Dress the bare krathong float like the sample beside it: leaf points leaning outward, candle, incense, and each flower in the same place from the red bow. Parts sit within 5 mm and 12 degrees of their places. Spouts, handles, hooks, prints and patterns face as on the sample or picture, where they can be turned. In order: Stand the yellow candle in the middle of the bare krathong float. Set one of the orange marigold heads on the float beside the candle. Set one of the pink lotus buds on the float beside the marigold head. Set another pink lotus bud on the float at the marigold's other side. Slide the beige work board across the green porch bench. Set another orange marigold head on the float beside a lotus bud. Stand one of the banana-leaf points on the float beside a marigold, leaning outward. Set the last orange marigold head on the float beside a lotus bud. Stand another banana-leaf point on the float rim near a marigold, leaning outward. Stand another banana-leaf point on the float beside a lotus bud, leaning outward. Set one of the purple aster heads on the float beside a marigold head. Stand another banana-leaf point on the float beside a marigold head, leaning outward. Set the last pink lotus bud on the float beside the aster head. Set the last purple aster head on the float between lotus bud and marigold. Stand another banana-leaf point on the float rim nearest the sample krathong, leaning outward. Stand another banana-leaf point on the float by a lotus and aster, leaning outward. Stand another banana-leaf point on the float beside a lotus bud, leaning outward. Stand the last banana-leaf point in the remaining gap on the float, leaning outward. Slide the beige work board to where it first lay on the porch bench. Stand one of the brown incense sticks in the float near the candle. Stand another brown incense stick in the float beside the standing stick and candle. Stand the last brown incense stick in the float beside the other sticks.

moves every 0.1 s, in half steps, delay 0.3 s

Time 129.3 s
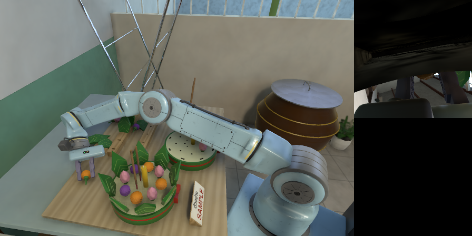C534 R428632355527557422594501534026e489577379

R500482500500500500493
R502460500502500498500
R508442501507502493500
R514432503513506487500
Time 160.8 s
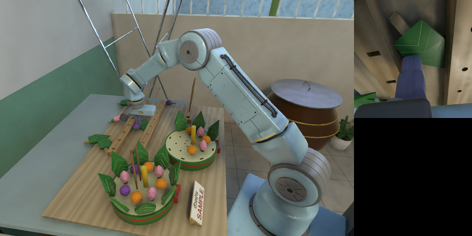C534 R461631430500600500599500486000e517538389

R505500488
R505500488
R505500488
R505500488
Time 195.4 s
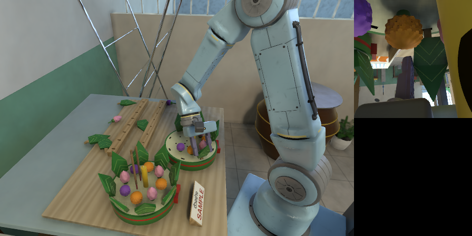C534 R520616369520582447591504541041e546507367

R500496500500498500517
R494496497
R490496495
hold
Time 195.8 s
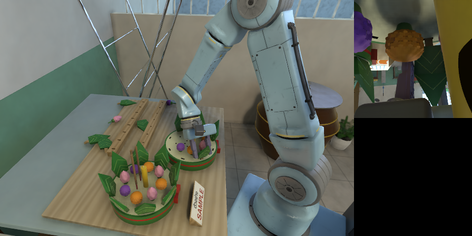C534 R520619369519583448591505541041e545508368

hold
hold
hold
hold
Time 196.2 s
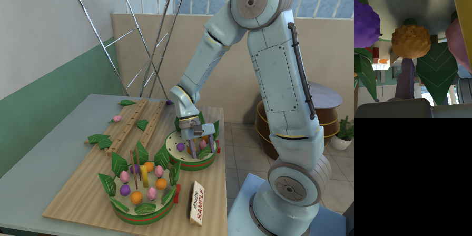C534 R519618368520583448591505542058e544508367

R498498500
R496496500
R493482509
R492468521
R494460523506498503500
R498458518514494505500
R510458505525488509500
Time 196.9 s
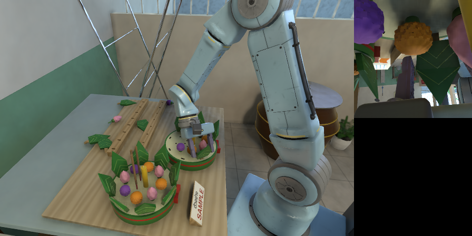C534 R518616369520583448591505542058e545507367

R520458496535484509500
R527460489541480510500
R531462487541480510500
R532466485539480508500
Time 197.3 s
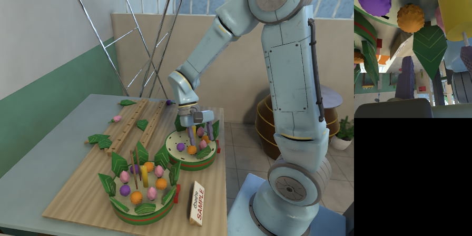C534 R518607373519589458589503546058e552503359

R532474485536482506500
R523496488526486503500
R513512491514492501500
R504512496506496501500
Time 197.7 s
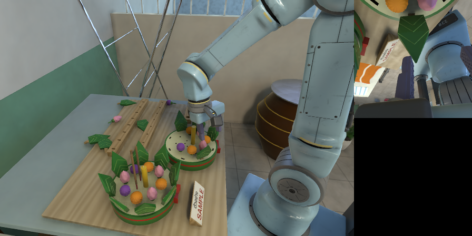C534 R524599370516598489581494559058e569497342

R502504498
hold
hold
R502510498
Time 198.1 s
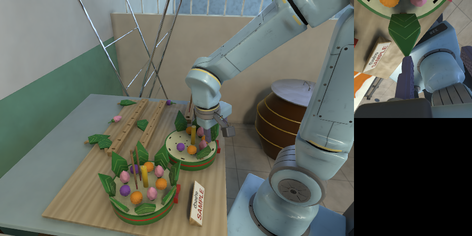C534 R528599368514599503577487563058e575497336

R502522496500500498500
R500524498
R500520500
R500524504
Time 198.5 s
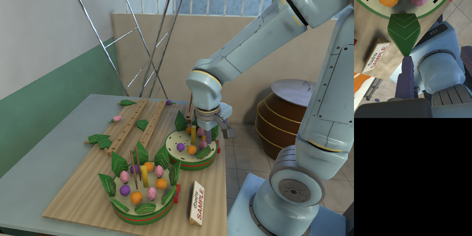C534 R528601368514599503577487563058e575497337

R499528506
R499520506
hold
hold
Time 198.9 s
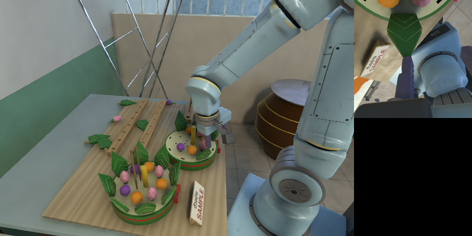C534 R528604367515599503576486563058e572497339

hold
R500488504
R493468507500504502500
R476458524497512506500
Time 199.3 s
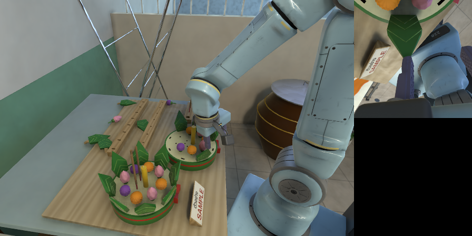C534 R528605367515599503576487563058e571497339

R454460544493522509500
R434474560491530513500
R423486569488534517477
R419496572486534517500
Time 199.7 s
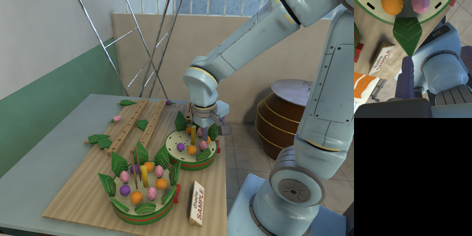C534 R524599371512599501581490558058e573497338

R419502572485534515500
R421506573485536513500
R421508573483536512500
R419512570483534512500
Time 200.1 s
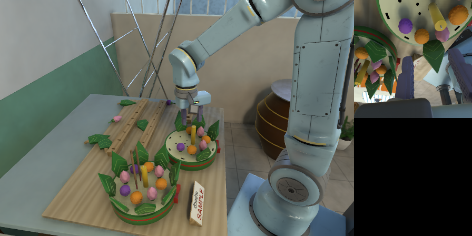C534 R508596386500599489593504537037e563499348

R419514570481534512500e450542576
R421516571479534512500e452546578
R423518571479534510500e452552576
R419520568479534508500
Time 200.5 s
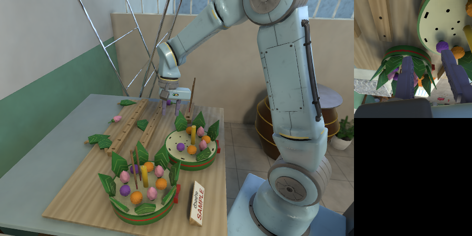C534 R490598402487597478598515510035e549505363

R419524568477532508500
R421526569475532508500
R421530569473532505500
R421532567471530505500
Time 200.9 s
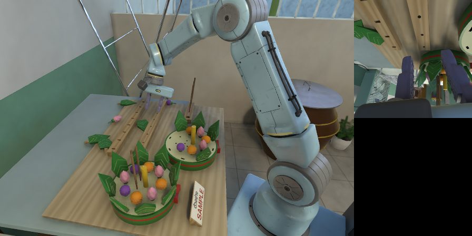C534 R473602417474591468596521482035e538516380

R423534563471530505500
R426538557474528503500
R428540553474526501500
R440542542476522502500
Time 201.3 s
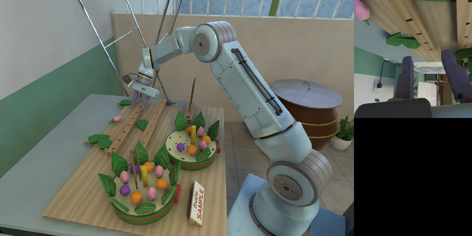C534 R456608432463582457588518457035e527534395

R449544531478518502500
R451542525480516502500
R458544516484512500500
R470542503488510501500
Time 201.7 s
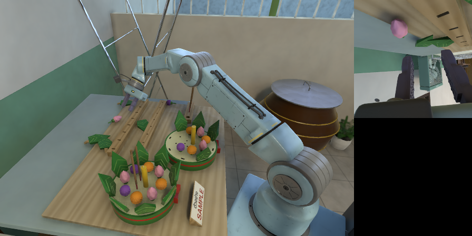C534 R442617442454573450579508439035e518558407

R480528496
R492512497
hold
hold
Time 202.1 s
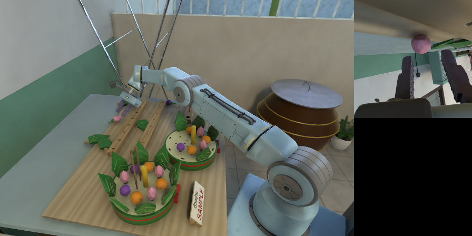C534 R434626445449567446573501432035e513580411

R489512493498498502500
R480522482496498502500
R478528478
R484522478
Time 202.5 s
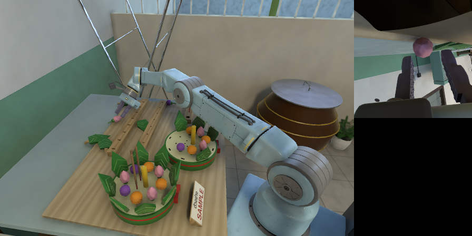C534 R433627444449567446573502432035e513581411

R493514485
R501504494
R502500498
hold
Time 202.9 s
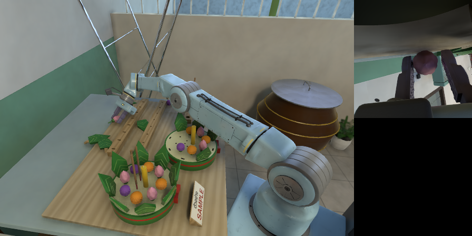C534 R429632440449566445574501433035e511585410

hold
R500500500500498500483
hold
hold
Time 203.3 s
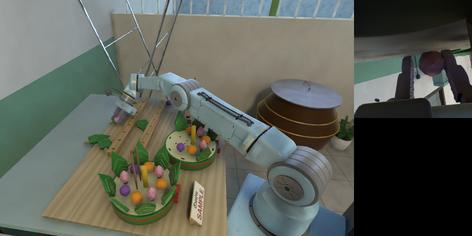C534 R429632439449566445574501433035e511583410

hold
hold
hold
hold
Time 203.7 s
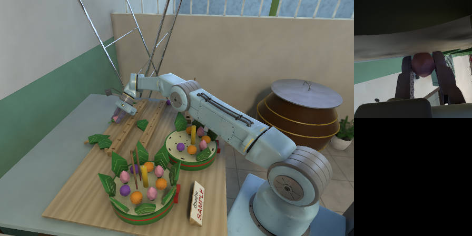C534 R429632439449566444574501433024e510584410

R500482500500500500494
R502464498500502498500
R515456489499504488500
R530460481497508474500
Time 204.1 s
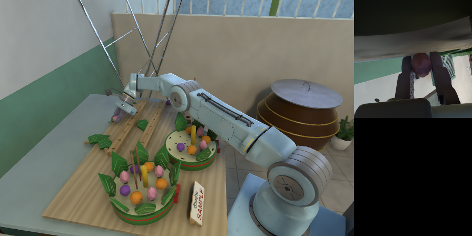C534 R429632439449566444574501433021e510584410

R547466470498512462506
R562472462499514454500
R568476458499516452500
R570480459499518450500
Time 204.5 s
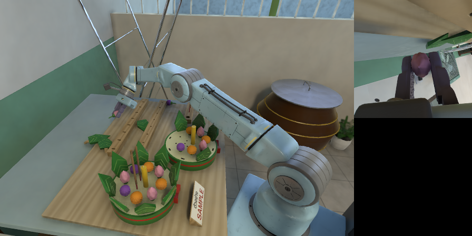C534 R434623437456572446570490430020e511573407

R570484459501520450500
R571484457503520450500
R573484455505520450500
R573486457507520450500
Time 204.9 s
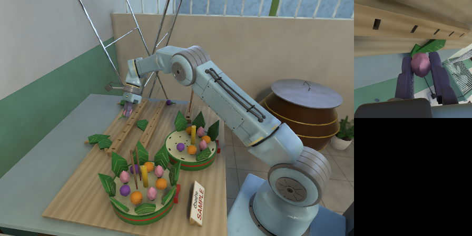C534 R449618428477583450552467421020e512552397

R571488457509520451500
R571488457511520451500
R573486457513522453500
R573488457515522453500
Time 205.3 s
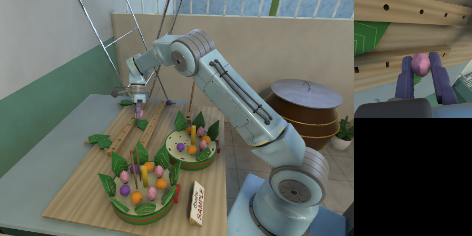C534 R465615419501590456525457413020e512539385

R573488457517520453500
R571490457519520454500
R571490457519520454500
R571494457521520454500
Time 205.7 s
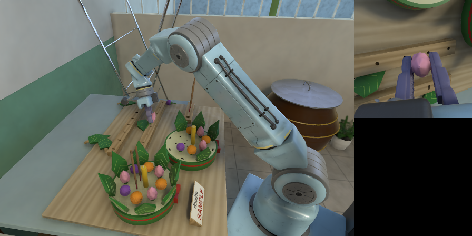C534 R481612409525589462495462408020e512531372

R568500458522518456500
R564506462522516460500
R547518472517512472500
R526526484512506483500
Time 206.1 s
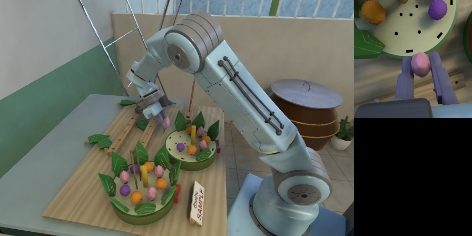C534 R496610400548582470471482406020e511526359

R511520495507502491500
hold
R500500500
hold
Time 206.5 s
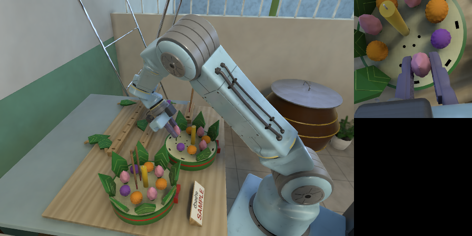C534 R505614395561575474462499407020e508527351

hold
R498500498
R496500496498500500500
R496504498
R498506500
R502508498
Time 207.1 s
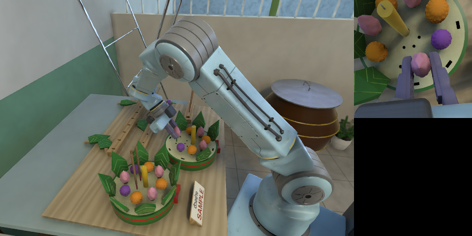C534 R505614394561575475462500407020e507528351

R502510496
R500510498
R500510500
hold
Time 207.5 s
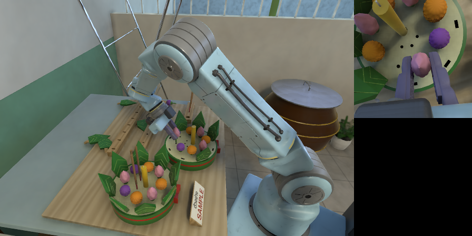C534 R505615394562574474462499407020e507529351

hold
hold
R500510500
R500518500
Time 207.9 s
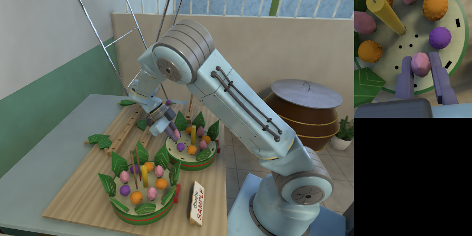C534 R505617394561575474462499407020e506529351

R500524500
R500524498
R500518498
R500510500500500502511
R502506502
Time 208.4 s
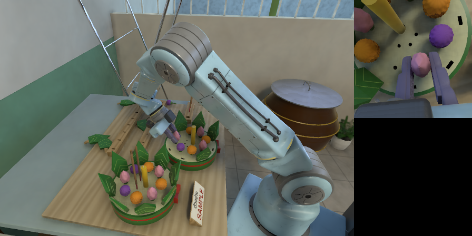C534 R505620394562574474462499407020e504531352

R504506504
R502500504
hold
hold
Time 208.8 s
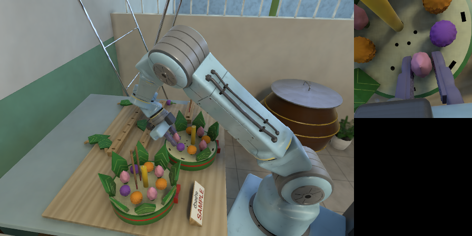C534 R505622394561575474463498407029e503532352

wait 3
R502500502
R500496504
R487482509
R473468513
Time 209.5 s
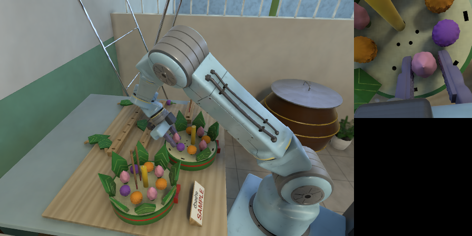C534 R505622395561575474462498407031e503532352

R472464519496492504500
R478466524487480511500
R485472531480470516500
R487478535476464520500
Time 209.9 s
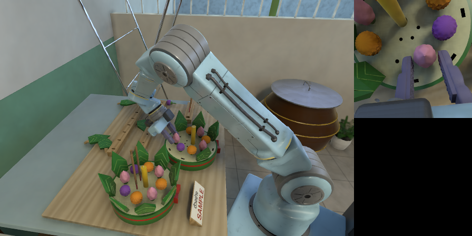C534 R502618396561575474462498407031e504532353

R488484539476462522500
R490488541476460522500
R492492541476458520500
R492492543478458520505
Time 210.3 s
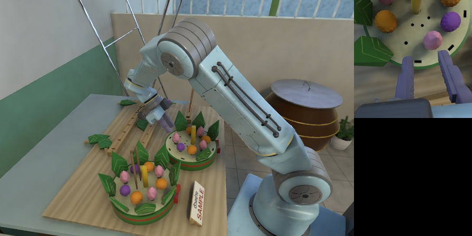C534 R498612403558578476483483403031e508529358

R492494543478458520500
R494496544478458520500
R494498544478456520500
R496498544480456520500
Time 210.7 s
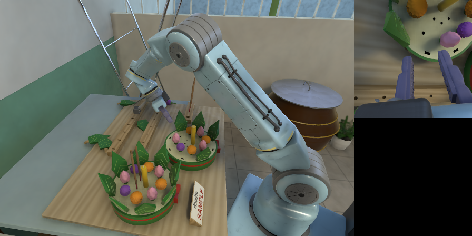C534 R496610412552583479518465408033e512528366

R494498544482456518500
R496500544482456518500
R496500544482454518500
R496500546484454519500
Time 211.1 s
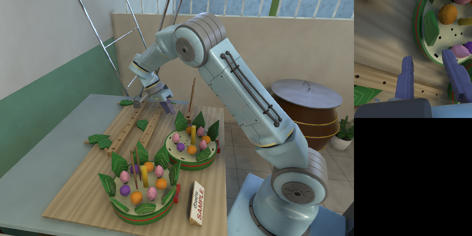C534 R495609422546587481552456426036e516528374

R494502546484454519500
R494504544484454517500
R496504544486452517500
R496502544488452517500
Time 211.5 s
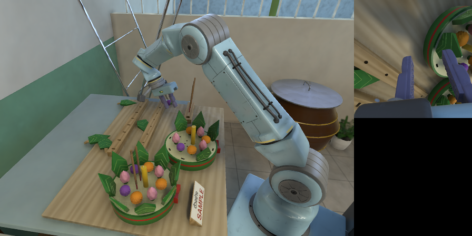C534 R493609432540590484578457455036e519530381

R496504546488452517500
R494506544488452515500
R496506544488452515500
R496506544490452515500
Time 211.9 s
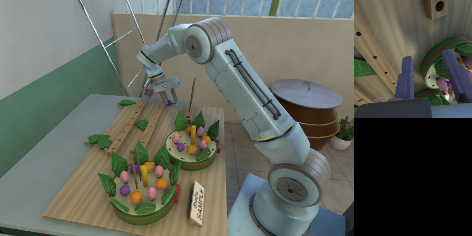C534 R492609441534593487593465491036e522532388

R496508544491452513500
R496508544491450513500
R496510544493450513500
R498512544495450514500
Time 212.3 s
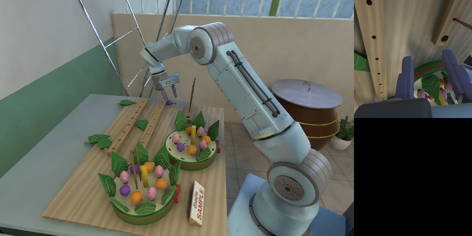C534 R491611451527596490593477528036e525536395

R496514544495450514500
R496516542495450514500
R496518540495450514500
R498522538497448512500
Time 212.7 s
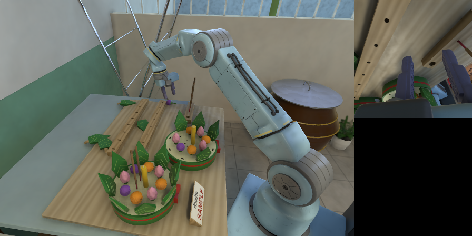C534 R490613461521598494577488562036e528541402

R498526536499450512500
R499528528499456510500
R500532520499468508500
R501534512500480504500
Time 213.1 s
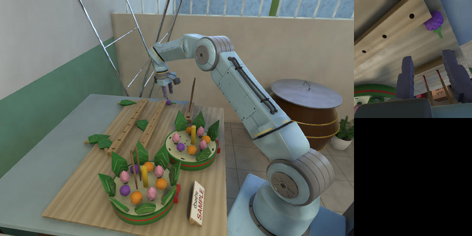C534 R490617470514599496548497588036e531547409

R501520506500490502500
hold
R500500500
hold
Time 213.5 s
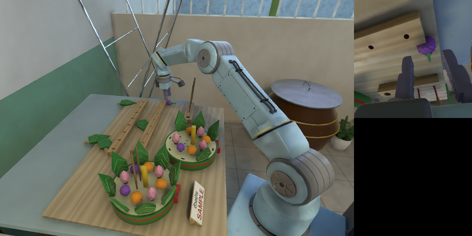C534 R489624474509600498524499597036e533551413

R500502500
R502516500500496500500e509504507
R506534501500492500500
R506540503500494500500
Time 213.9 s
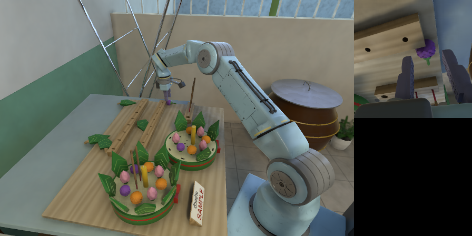C534 R490625475509600498523500597036e533551413

R504534502
R504520504
R502508504
R500500504
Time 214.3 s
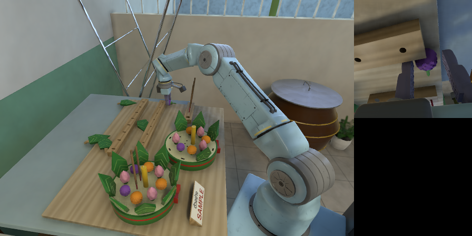C534 R490631475509600499519500598036e534553415

hold
hold
R500500498500500500482
hold
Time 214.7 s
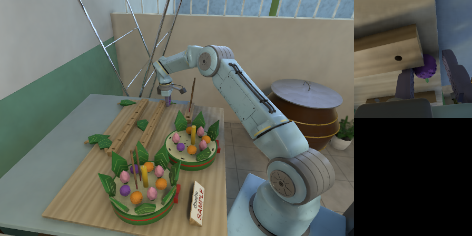C534 R491633476509600499519500598036e534555416

R500500500
hold
hold
hold
R500500500500498500493
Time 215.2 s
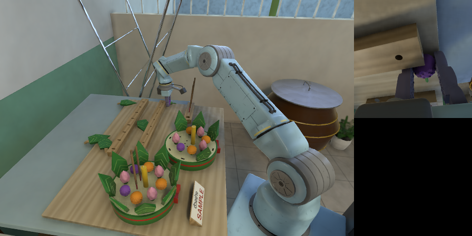C534 R491633476509600499519500598025e534555416

hold
hold
hold
R500500500500500500506
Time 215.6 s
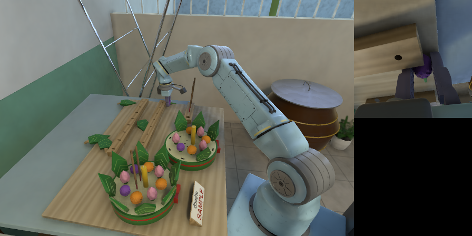C534 R491633476509600499519499598021e534555416

hold
hold
R500480500
R500458500500502500500
R502430498502506502500
